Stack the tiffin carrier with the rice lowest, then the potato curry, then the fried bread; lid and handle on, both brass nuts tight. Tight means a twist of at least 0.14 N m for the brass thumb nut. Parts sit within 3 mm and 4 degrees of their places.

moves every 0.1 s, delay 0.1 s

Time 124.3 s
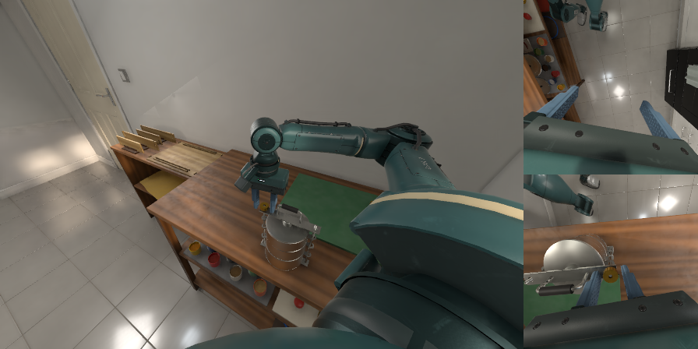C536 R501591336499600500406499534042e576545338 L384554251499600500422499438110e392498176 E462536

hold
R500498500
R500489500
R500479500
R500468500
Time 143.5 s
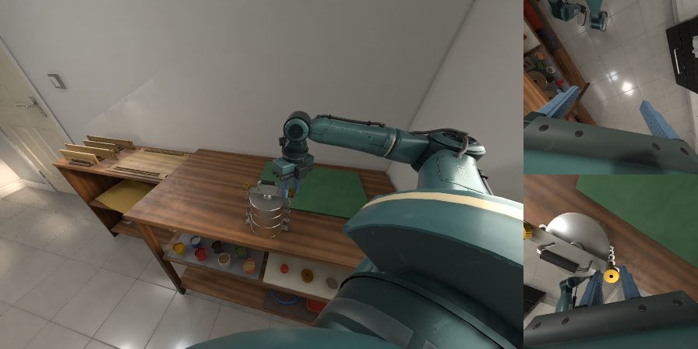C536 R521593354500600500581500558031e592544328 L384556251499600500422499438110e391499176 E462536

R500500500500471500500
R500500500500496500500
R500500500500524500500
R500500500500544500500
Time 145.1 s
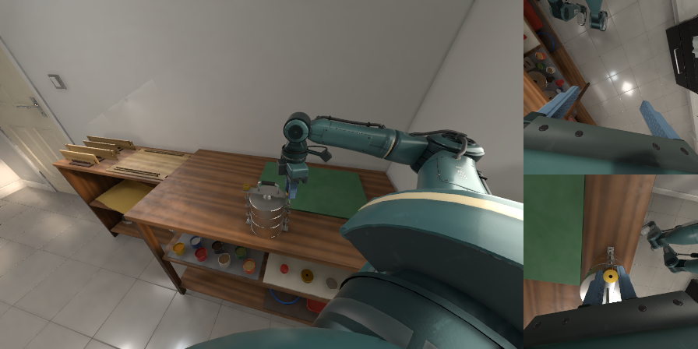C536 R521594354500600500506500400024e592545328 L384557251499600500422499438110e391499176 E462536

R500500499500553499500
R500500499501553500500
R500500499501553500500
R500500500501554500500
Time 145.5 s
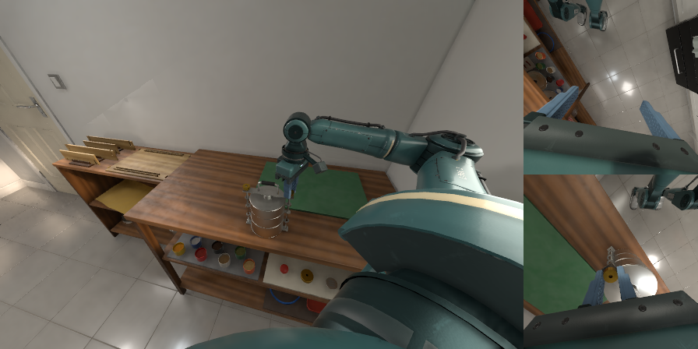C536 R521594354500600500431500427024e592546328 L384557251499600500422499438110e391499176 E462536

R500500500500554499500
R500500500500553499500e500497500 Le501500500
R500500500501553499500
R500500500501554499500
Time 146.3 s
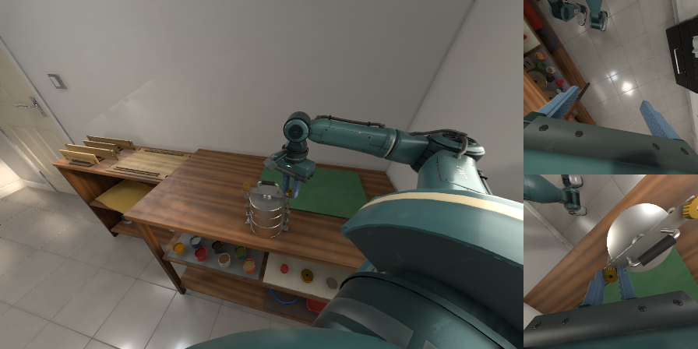C536 R522593354500600500432500573024e592545328 L384557251499600500422499438110e391498176 E462536

R499500500500554500500
R499500500501550500500
R499500500501531500500
hold
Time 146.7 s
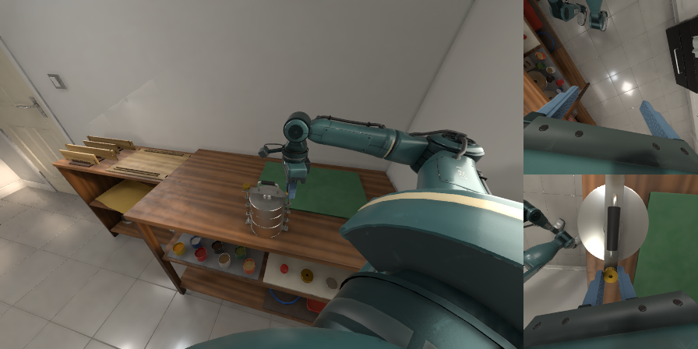C536 R521593354500600500500500600024e592545328 L384557251499600500422499438110e391498176 E462536

R499500500500501500500
hold
R499500500500499500514
R499500500500498500507
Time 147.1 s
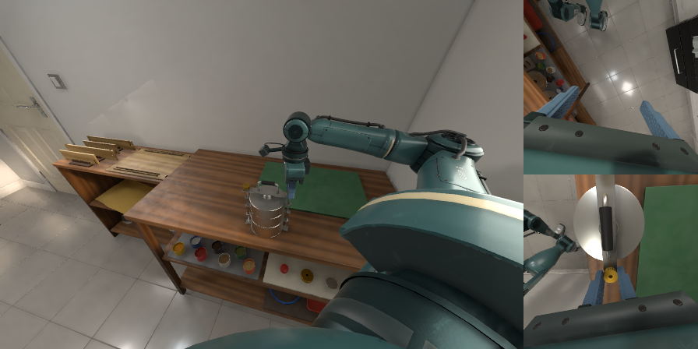C536 R521593354500600500504500600025e592545328 L384557251499600500422499438110e391498176 E462536

R500500500500493500500
R501500500500475500500
R501501500500456500500
R500501500499448500500
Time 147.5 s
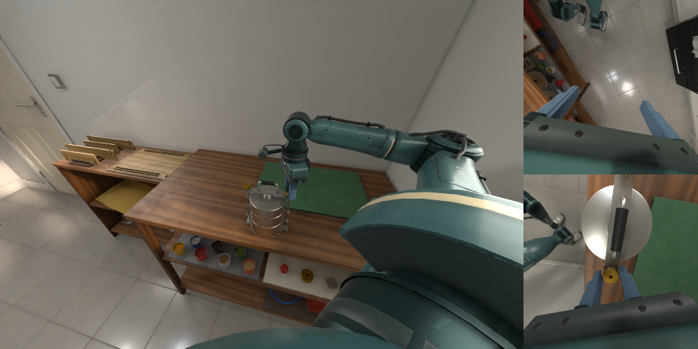C536 R521593354500600500477500597031e592545328 L384557251499600500422499438110e391498176 E462536

R500500500499446500500e501497501
R500499500499446501500
R500499500499447501500
R500501500500447500500
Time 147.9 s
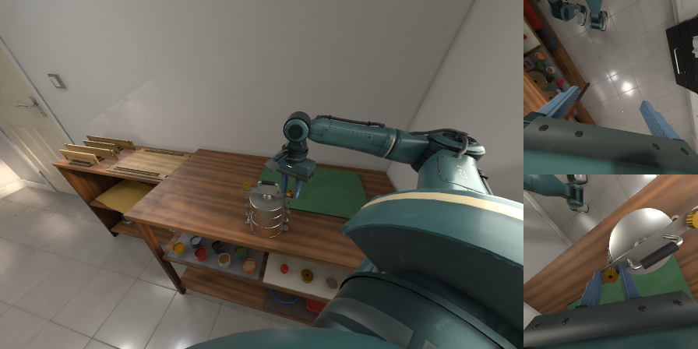C536 R521593354500600500413500550031e592545328 L384557251499600500422499438110e392498176 E462536

R500500500500446500500
R500500500499446500500
R500500500499447500500
R500500500499447500500
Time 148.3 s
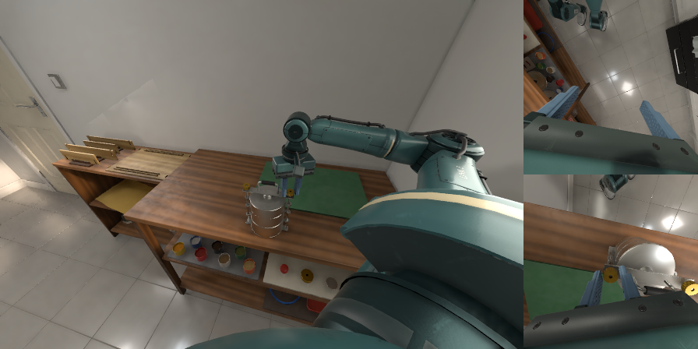C536 R521593354500600500404500471031e592545328 L384557251499600500422499438110e392498176 E462536

R500500500500446500500
R500500500500446501500
R500500500499447501500
R500500500499447500500e500497501
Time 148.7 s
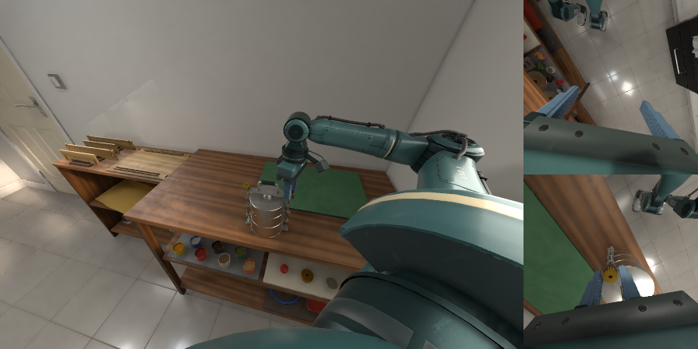C536 R521593354500600500456500410031e592545328 L384557251499600500422499438110e392498176 E462536

R500500500500446500500
R500500500500446500500
R500501500500447500500
R500500500499447500500
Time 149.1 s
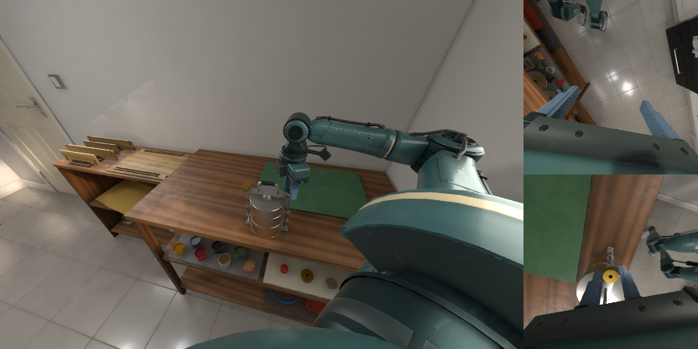C536 R521594354500600500535500406031e592545328 L384557251499600500422499438110e391498176 E462536

R500499500499446500500
R500500500500446501500
R500500500500447501500
R500500500500447500500
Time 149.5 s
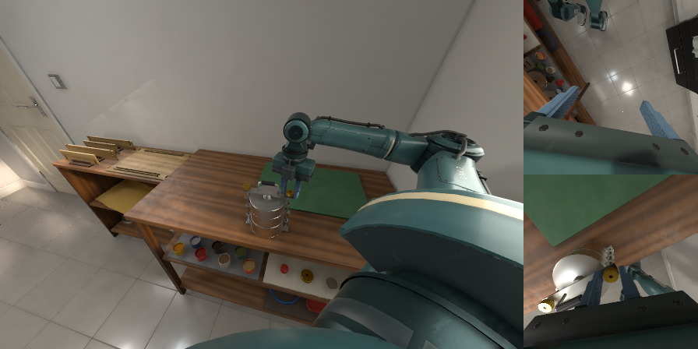C536 R521594354500600500592500462031e592545328 L384557251499600500422499438110e391498176 E462536

R500500500499446500500
R500500500499446500500
R500500500500447500500
R500500500500447501500e501497500
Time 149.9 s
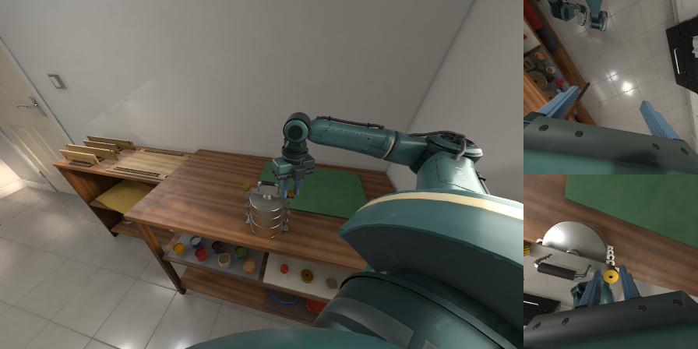C536 R521594354500600500591500541031e592546328 L384557251499600500422499438110e391498176 E462536

R500500500499451501469
R500500501500471500500
R500500500500496500500
R500500500500523500500
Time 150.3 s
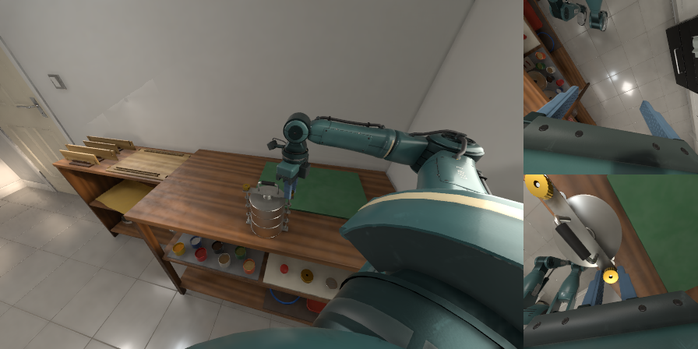C536 R521594354500600500556500583024e592545328 L384557251499600500422499438110e391498176 E462536

R500500500500544500500
R500500500501552499500
R500500500501554499500
R500500500501554499500
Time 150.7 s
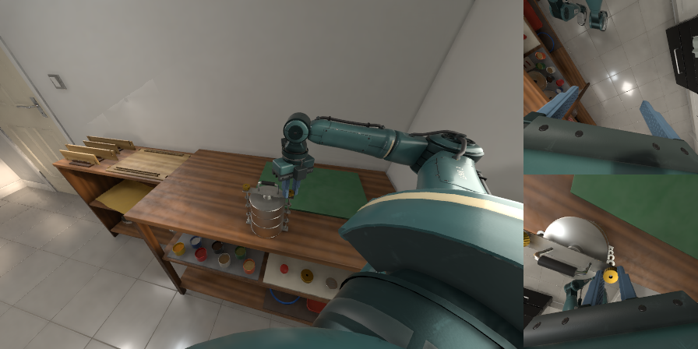C536 R521594354500600500595500533024e592546328 L384557251499600500422499438110e391498176 E462536

R500500500501553499500
R500500500501553499500
R500500500501554499500
R500500500500554499500e500497501 Le501500500
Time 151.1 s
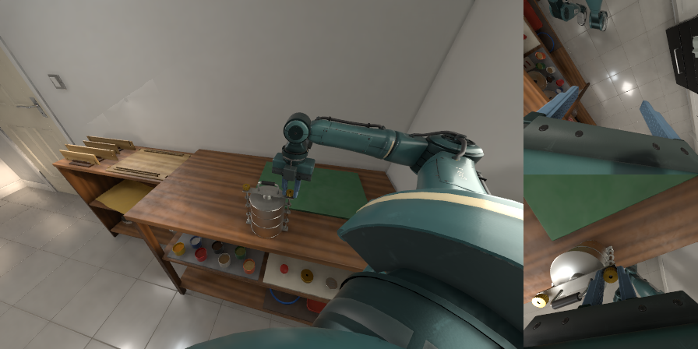C536 R521594354500600500588500453024e592546327 L384557251499600500422499438110e391498176 E462536

R500500500500553500500
R500500500500553500500
R500500500500554499500
R500500500501554499500
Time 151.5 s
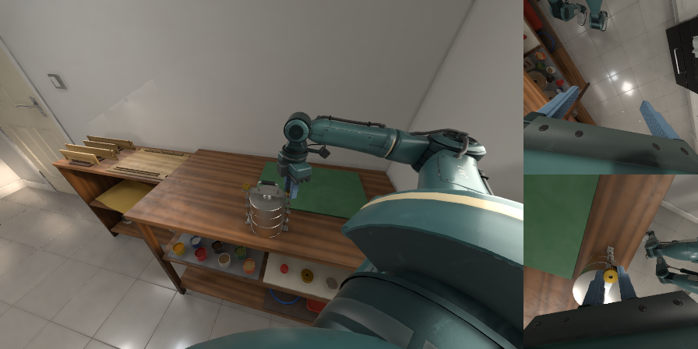C536 R521594354500600500527500404024e592545327 L384557251499600500422499438110e392498176 E462536

R500500500501553499500
R500500500500553500500
R500500500501554500500
R500500500501554500500
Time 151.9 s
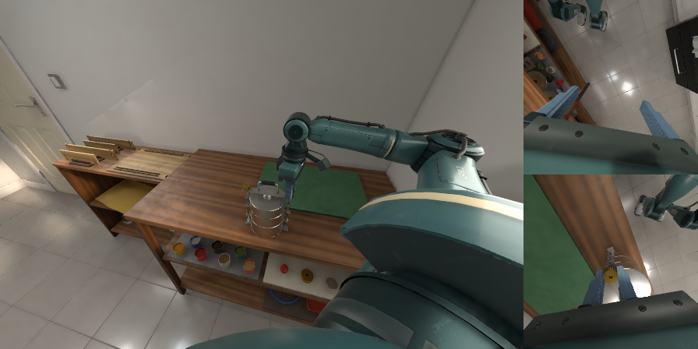C536 R522594354500600500448500415024e592545328 L384557251499600500422499438110e392498176 E462536

R500500500501553500500
R500500500501553499500
R500500500501554499500
R500500500501554499500e500497501
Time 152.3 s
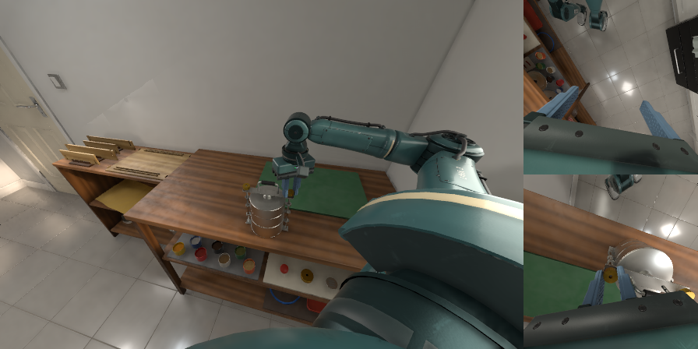C536 R521594354500600500402500479024e592545328 L384557251499600500422499438110e392498176 E462536

R500500500501553500500 Le499503500
R500500500501553500500
R500500500500554499500
R500501500500554499500
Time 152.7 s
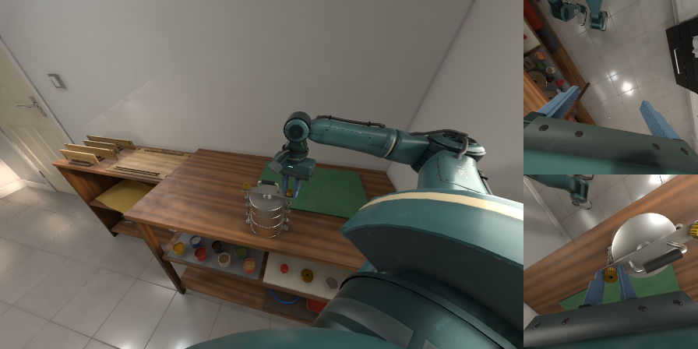C536 R522593354500600500418500557024e592545327 L384556251499600500422499438110e391498176 E462536

R500501500500553499500e501497501
R500501500500553499500
R500501500501550500500
R500501500501531500500
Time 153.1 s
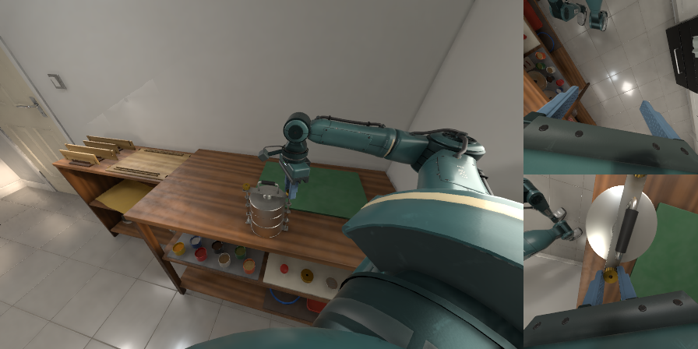C536 R521594354500600500484500599024e592545328 L384556251499600500422499438110e391499176 E462536

R500500500500511500500
hold
hold
R500500500500498500514
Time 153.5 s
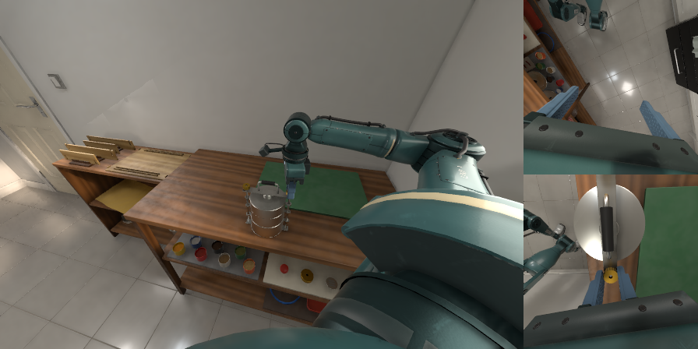C536 R521594354500600500503500600024e592545327 L384557251499600500422499438110e391499176 E462536

R500500500500492500507
R500500500500474500500
R500500500500456500500
R500500500499448500500
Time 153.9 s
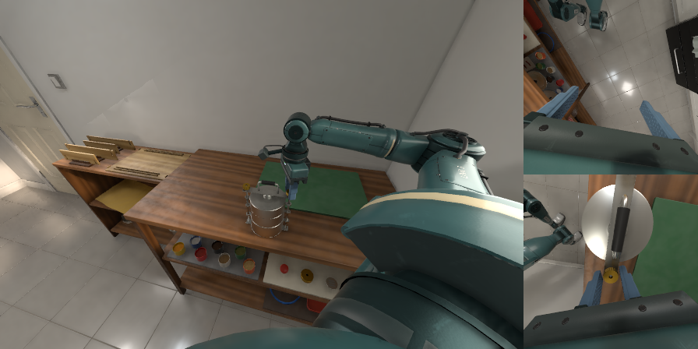C536 R521594354500600500475500597031e592545327 L384556251499600500422499438110e391499176 E462536

R500500500499447500500
R500500500500447500500
R500500500500447500500
R500500500499447500500
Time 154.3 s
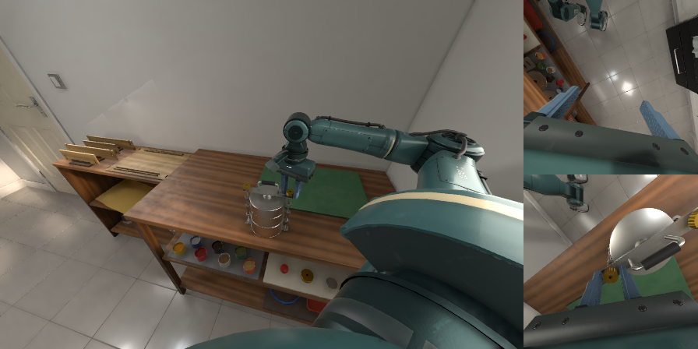C536 R521594354500600501413500549031e592545328 L384556251499600500422499438110e391499176 E462536

R500500500499446500500
R500500500499446501500
R500500500499447501500e501497500
R500500500500447500500
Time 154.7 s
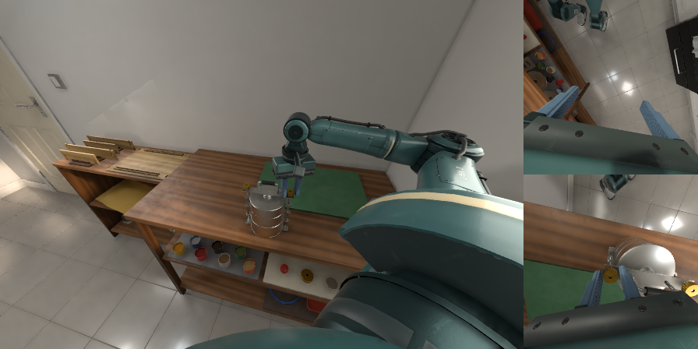C536 R521594354500600500405500470031e592546328 L384557251499600500422499438110e391499176 E462536

R500500500500446500500
R500501500499446500500
R500500500499447500500
R500500500500447500500
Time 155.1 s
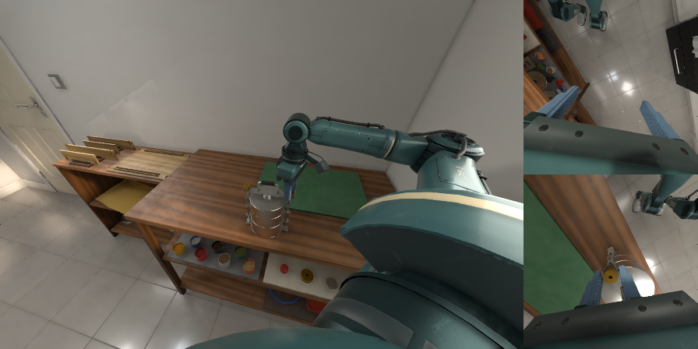C536 R521594354500600500457500410031e592545328 L384557251499600500422499438110e391499176 E462536

R500500500500447501500
R500500500499447500500
R500500500500446500500
R500500501500446501500
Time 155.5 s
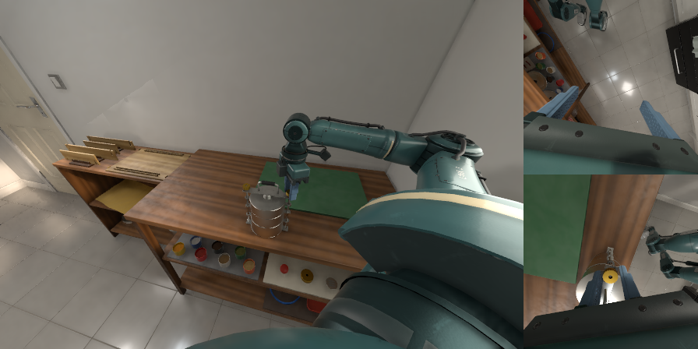C536 R521594354500600500535500406031e592546328 L384557251499600500422499438110e391499176 E462536

R500500500499447500500
R500500500499447500500e500497501
R500500500500447500500
R500500500500447501500
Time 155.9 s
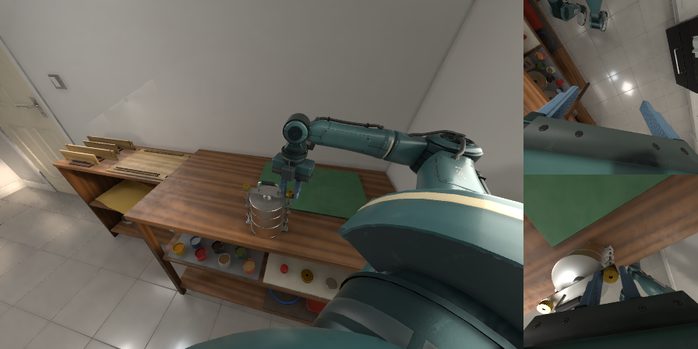C536 R521594354500600500592500462031e592546328 L384557251499600500422499438110e391499176 E462536

R500500500499446500500
R500500500499446500500
R500500500500447501500
R500500500500447501500
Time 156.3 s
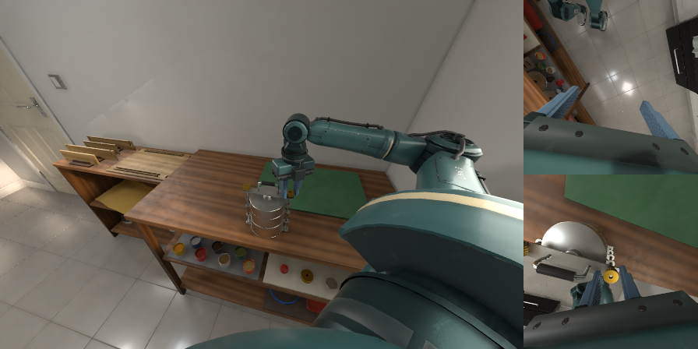C536 R521595354500600500591500541031e592546328 L384557251499600500422499438110e391499176 E462536

R500500500500451500469
R500500500500471500500
R500500500500496500500
R500500500500523500500
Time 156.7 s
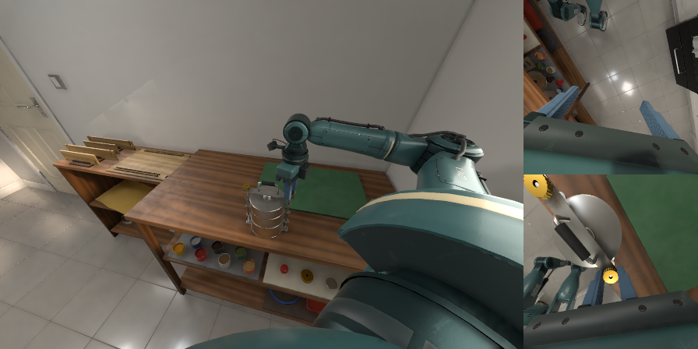C536 R521594354500600501556500583024e592546327 L384557251499600500422499438110e391499176 E462536

R500500500500544500500
R500500500500552500500
R500500500500554500500
R500500500501554499500e500497501 Le501500500
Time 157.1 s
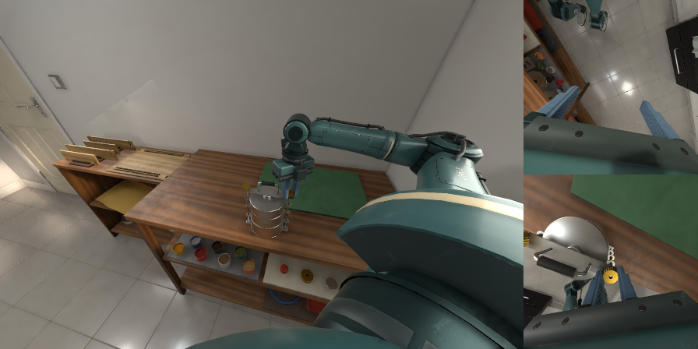C536 R521594354500600500595500533024e592546327 L384557251499600500422499438110e391499176 E462536

R500500500501553499500
R500500500501553500500
R500500500500554500500
R500500500500554499500
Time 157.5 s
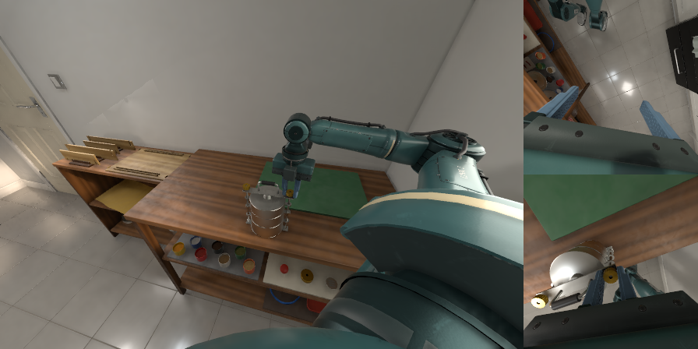C536 R521594354500600500588501453024e592545327 L384557251499600500422499438110e391498176 E462536

R500500500500553499500
R500500500501553499500
R500500500501554499500
R500500500500554500500
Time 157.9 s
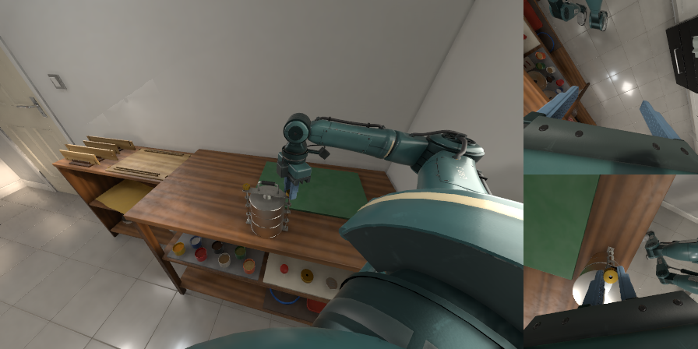C536 R522594354500600500527500404024e592545327 L384557251499600500422499438110e391498176 E462536

R500500500500553500500
R500500500501553500500
R500500500501554500500
R500500500501554499500e500497501
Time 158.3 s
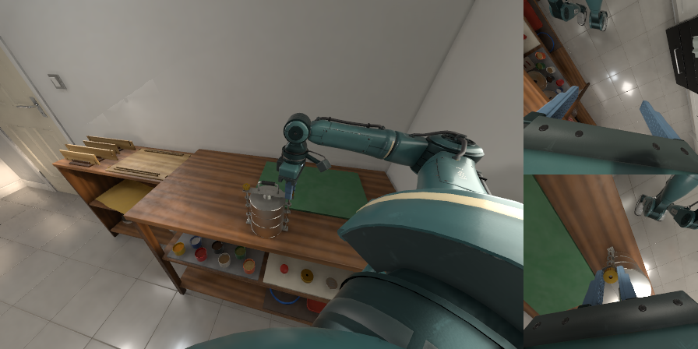C536 R521594354500600500448500414024e592546327 L384557251499600500422499438110e391498176 E462536

R500500500500553499500
R500500500501553500500
R500500500501554500500
R500500500501554499500
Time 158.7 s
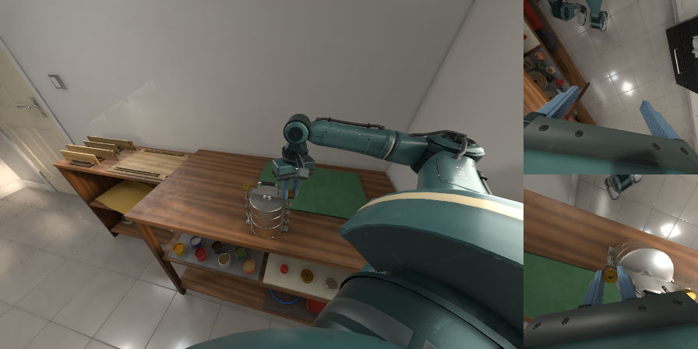C536 R521595354500600500402500479024e592545327 L384557251499600500422499438110e391498176 E462536

R500500500500553499500
R500500500500553499500
R500500500501554499500
R500500500501554499500
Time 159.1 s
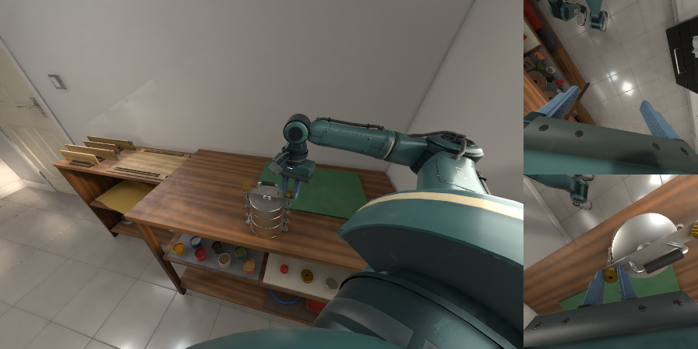C536 R521595354500600500418500557024e592546327 L384557251499600500422499438110e391499176 E462536

R500500500501553499500
R500501500500553500500
R500501500500550500500
R500500500500531500500
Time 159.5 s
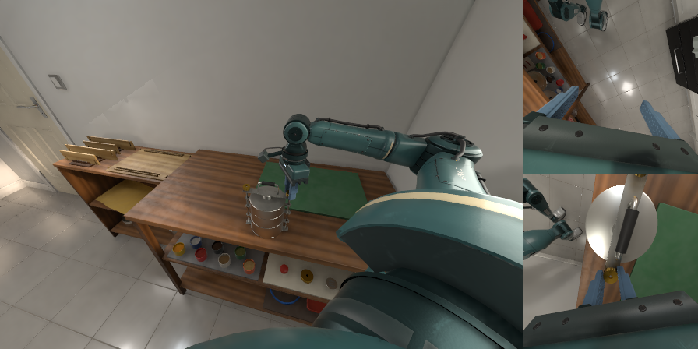C536 R521595354500600500484500599024e592546328 L384557251499600500422499438110e391499176 E462536

R500500500500511500500
hold
hold
R500500500500498500515
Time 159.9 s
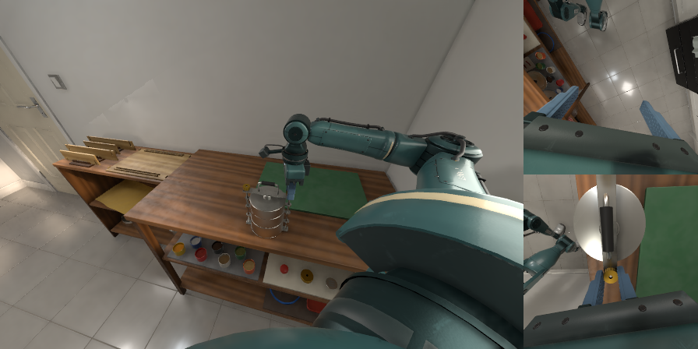C536 R521595354500600500503500600024e592546327 L384557251499600500422499438110e391499176 E462536

R500500500500492500508
R500500500500475500500
R500500500500458500500
R500500500500450500500
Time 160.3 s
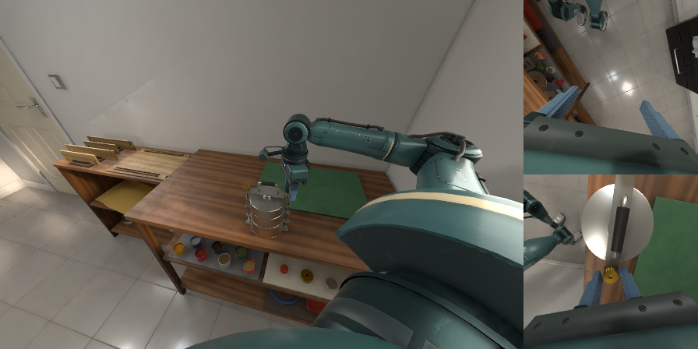C536 R521595354500600500476500597032e592546327 L384557251499600500422499438110e391499176 E462536

R500500500499448500500
R500500500499447500500
R500500500499448501500
R500500500499448501500
